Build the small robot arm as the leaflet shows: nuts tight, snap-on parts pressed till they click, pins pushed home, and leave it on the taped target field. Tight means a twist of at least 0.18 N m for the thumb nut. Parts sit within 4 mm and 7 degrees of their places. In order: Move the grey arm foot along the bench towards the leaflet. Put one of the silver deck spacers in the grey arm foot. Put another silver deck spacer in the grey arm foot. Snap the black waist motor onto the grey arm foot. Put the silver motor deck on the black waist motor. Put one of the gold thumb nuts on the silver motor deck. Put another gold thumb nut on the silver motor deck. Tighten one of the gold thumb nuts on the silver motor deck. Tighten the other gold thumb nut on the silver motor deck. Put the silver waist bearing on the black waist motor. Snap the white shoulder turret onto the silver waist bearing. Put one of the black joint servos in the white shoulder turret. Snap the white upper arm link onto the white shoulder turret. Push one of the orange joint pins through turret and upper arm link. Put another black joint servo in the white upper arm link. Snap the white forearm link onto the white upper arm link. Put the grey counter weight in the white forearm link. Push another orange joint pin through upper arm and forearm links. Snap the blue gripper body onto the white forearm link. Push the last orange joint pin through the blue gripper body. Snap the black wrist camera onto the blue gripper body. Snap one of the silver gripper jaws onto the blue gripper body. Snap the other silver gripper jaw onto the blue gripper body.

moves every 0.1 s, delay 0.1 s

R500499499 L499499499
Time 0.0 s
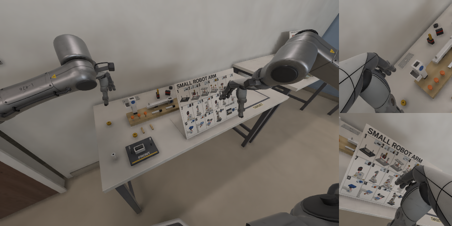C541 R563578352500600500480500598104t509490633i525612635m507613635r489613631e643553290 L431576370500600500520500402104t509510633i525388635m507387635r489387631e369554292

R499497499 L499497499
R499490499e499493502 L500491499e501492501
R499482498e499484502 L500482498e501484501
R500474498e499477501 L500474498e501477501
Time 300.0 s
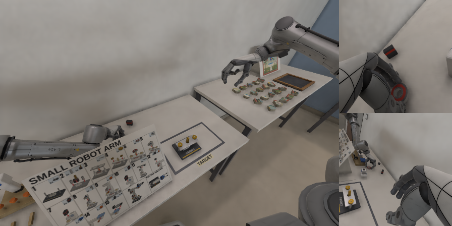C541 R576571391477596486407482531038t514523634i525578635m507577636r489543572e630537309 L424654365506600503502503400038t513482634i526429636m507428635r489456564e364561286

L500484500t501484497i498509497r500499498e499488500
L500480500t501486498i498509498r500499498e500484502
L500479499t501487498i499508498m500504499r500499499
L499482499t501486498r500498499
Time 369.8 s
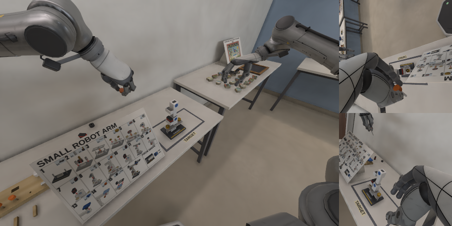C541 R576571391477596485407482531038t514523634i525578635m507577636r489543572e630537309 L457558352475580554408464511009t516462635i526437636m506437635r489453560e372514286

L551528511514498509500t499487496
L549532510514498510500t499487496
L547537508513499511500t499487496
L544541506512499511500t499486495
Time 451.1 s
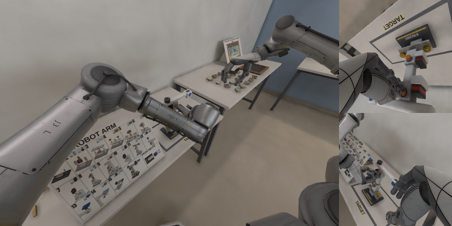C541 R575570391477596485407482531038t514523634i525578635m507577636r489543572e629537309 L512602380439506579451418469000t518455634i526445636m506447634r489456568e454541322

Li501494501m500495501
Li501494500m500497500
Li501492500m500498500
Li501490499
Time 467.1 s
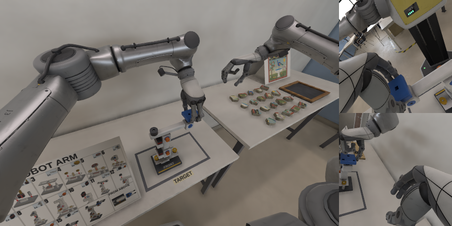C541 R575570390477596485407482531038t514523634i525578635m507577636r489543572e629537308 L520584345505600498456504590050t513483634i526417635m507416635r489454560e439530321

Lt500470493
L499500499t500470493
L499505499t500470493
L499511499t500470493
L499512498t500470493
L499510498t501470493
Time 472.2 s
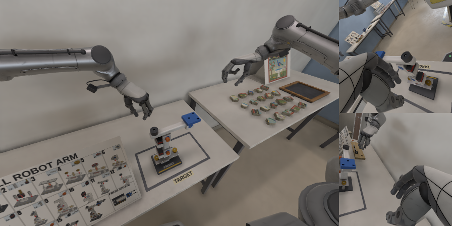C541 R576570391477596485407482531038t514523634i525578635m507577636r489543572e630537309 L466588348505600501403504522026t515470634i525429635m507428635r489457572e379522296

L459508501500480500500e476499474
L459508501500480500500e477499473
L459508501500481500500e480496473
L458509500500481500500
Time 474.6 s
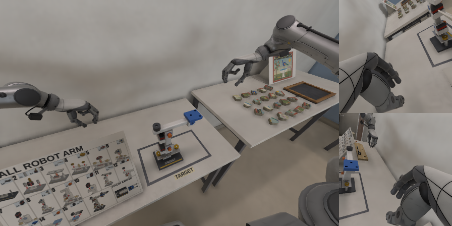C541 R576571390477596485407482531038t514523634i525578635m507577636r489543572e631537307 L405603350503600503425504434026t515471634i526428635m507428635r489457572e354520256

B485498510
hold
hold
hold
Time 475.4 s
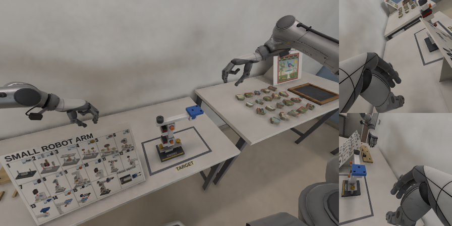C541 R576570391477596486407482531038t514523634i525578635m507577636r489543572e630537309 L405602352503600504425505434026t515471634i526428635m507428635r489457572e354520259

hold
hold
L498498497500499500500
L488498493500496500500
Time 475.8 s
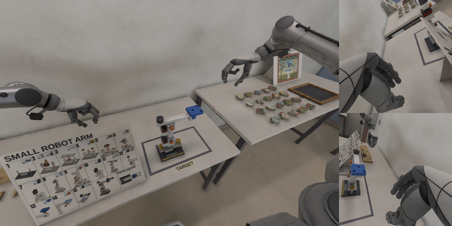C541 R576570391477596485407482531038t514523634i525578635m507577636r489543572e630537309 L405603351503600504425504434026t515471634i526428635m507428635r489457572e354520258

L476499489500491500500
L464499485500486500500
L456499483500483500500
L453499481500481500500e493498467
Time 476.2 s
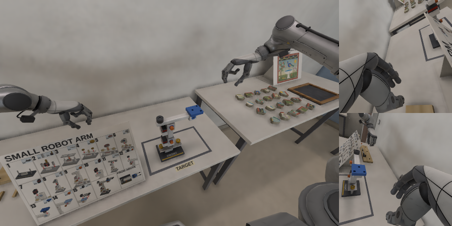C541 R576570391477596485407482531038t514523634i525578635m507577636r489543572e630537309 L396602348502600504433504426026t515471634i526428635m507428635r489457572e352520251

L452499481500480500500e495499468
L454499482500480500500e496500470
L455500483500480500500
L456501484500480501500
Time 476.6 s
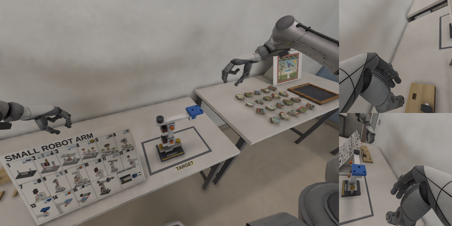C541 R576570391477596485407482531038t514523634i525578635m507577636r489543572e630537309 L377602341502600504456505410026t515471634i526428635m507428635r489457572e349519237

L456502485500479501500
L457502485500479500500
L457503486500480500500
L458504486500480501500
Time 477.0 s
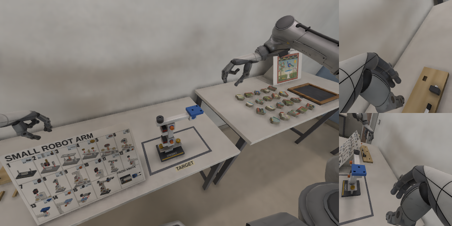C541 R576570391477596485407482531038t514523634i525578635m507577636r489543572e630537309 L359603335501600504484504401026t515471634i526428635m507428635r489457572e348522226

L458505488500480501500
L458507489500480501500
L457509490500480500500
L458512492500479500500
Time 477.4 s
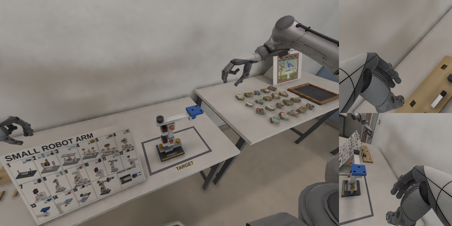C541 R576570391477596485407482531038t514523634i525578635m507577636r489543572e630537309 L341605331499600504513504401026t515471634i526428635m507428635r489457572e348523221

L458514493501479501500
L458515491500480501500
L459515487500480501500
L460514480500480501500
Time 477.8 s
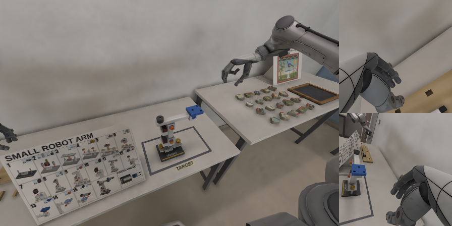C541 R576570391477596485407482531038t514523634i525578635m507577636r489543572e630537309 L324611327499600503541504409026t515471634i526428635m507428635r489457572e347525222

L461513474501480501500
L464511466501480500500
L470511462500480500500
L478517469500483501500
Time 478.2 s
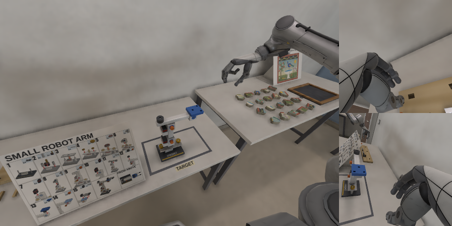C541 R576570391477596485407482531038t514523634i525578635m507577636r489543572e630537309 L308617317498600503565504424026t515471634i526428635m507428635r489457572e347527219

L486523479500488501500e499502506
L494525490500493500500e498504512
R500500500 L498519497
L501512498
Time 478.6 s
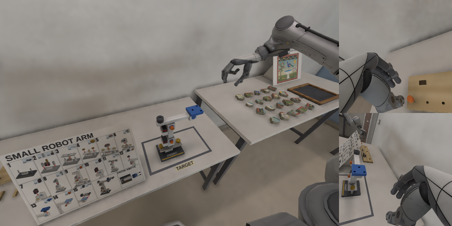C541 R576570391477596486407482531038t514523634i525578635m507577636r489543572e630537310 L301625308497600503578504438026t515471634i526428635m507428635r489457572e347528220

hold
L501499499
hold
L500501500
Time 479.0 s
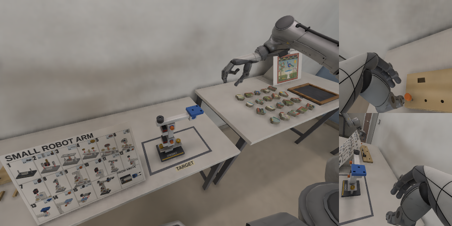C541 R576570391477596486407482531038t514523634i525578635m507577636r489543572e630537309 L301629308497600503578504438026t515471634i526428635m507428635r489457572e347529221

L498510500
L497520500
L498526500
L499527499
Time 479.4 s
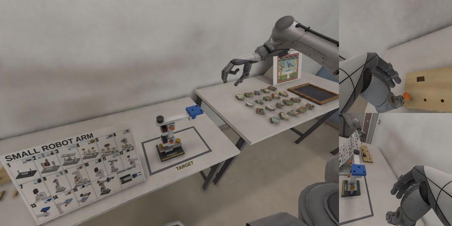C541 R576570391477596485407482531038t514523634i525578635m507577636r489543572e630537310 L300633308497600503578504438026t515471634i526428635m507428635r489457572e346531223

L499523499500500501500
L501518499t500499500i500501500m500501500
L501509499t501496500i500505500m500505500
L501502499500501500500
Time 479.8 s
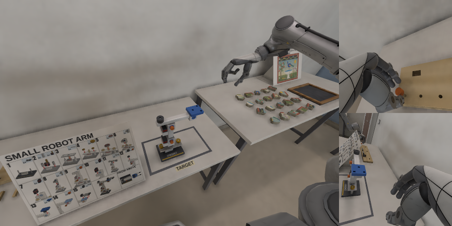C541 R576570391477596485407482531038t514523634i525578635m507577636r489543572e630537309 L300643308497600502578504438026t515471634i526428635m507428635r489457572e345536227

L500498499500500500500i500505500m500505500
Lt500497501i500505500m500505500
Li500505500m500505500
Lt501497500i500505500m500505500
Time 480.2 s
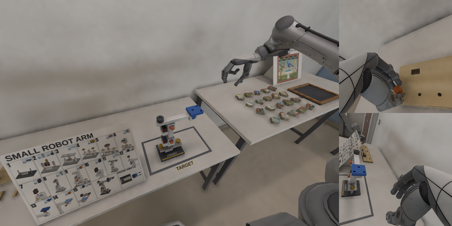C541 R576570391477596486407482531038t514523634i525578635m507577636r489543572e630537309 L300644308497600502578504438016t516467634i526435635m507434635r489457572e345537228

Lt500499500i500505500m500505500
Lt500497500i500501500m500501500
L500494499t501492498i499502499m500502499r500500499
L501489499t502486496i499503498m500503498r500500497
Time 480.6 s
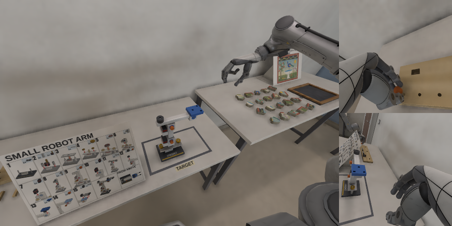C541 R576570391477596485407482531038t514523634i525578635m507577636r489543572e630537309 L300644308497600502578504438012t516467635i526439636m507439636r489457572e345537228

L501482499t502485495i499506497m500506496
L501479499t501487496r500500497
L500479499t501487496i498508497m500507496r500500497
L501482500t501487496i498508498m499507497r500500497
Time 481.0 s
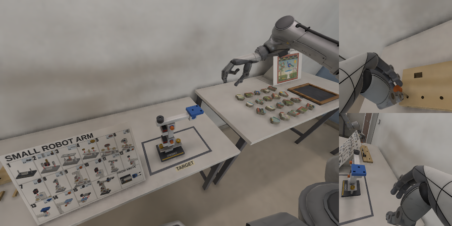C541 R576570391477596485407482531038t514523634i525578635m507577636r489543572e630537309 L300637308496600502578504438009t516463634i526438635m507438635r489457569e346533225

L500488499t501487496r500500497
L501495499t501487496r500499497
Lt501487496r500499497
Lt501487496m500506498r500499497
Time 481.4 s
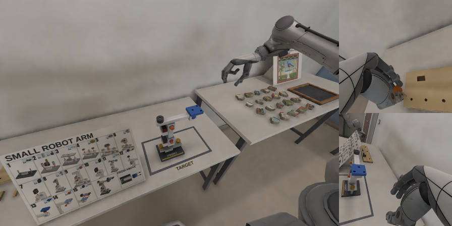C541 R576570391477596485407482531038t514523634i525578635m507577636r489543572e630537309 L300633308497600502578504438009t516463634i526438636m506439635r489456565e346531223

Lt501487496r500499497
Lt501487496
Lt501487496r500499499
Lt501487496r500499499
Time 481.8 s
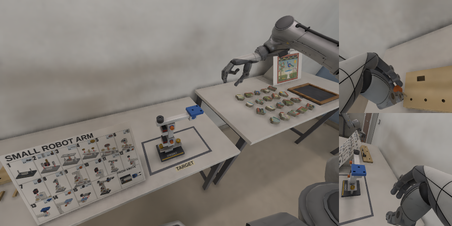C541 R576570391477596485407482531038t514523634i525578635m507577636r489543572e630537309 L300633308497600502578504438009t516463634i526438636m506439635r489454561e346531223

Lt501487496
Lt501487496
Lt501487496
Lt500487496
L504492500499501500500t500487496
L508481501498503500500t500487496
L517470503497507501500t500487496i498508497
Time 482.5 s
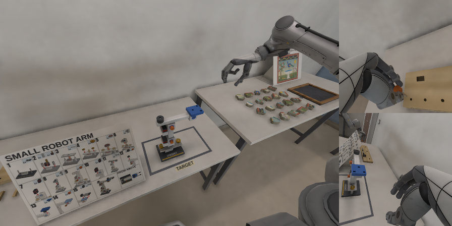C541 R576570391477596485407482531038t514523634i525578635m507577636r489543572e630537309 L301631308497600501578503437009t516463634i526438636m506439635r489454560e346531223

L530465507495510501500t500487496
L541465510493513502500t500487496
L547466511491515502500t500487496
L549466511491516502500t500487496
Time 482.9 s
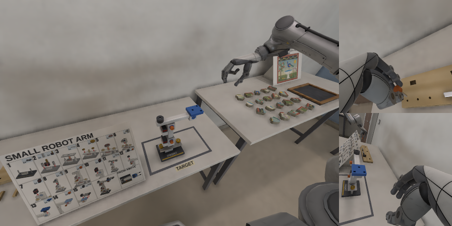C541 R576570391477596485407482531038t514523634i525578635m507577636r489543572e630537310 L313618311494600495567500426009t516463634i526438636m506439635r489454560e348526217

L550465512491516502500t500487496
L549465512491516503500t500487496
L549465513491517503500t500487496
L550465513491517504500t500487496e501491515
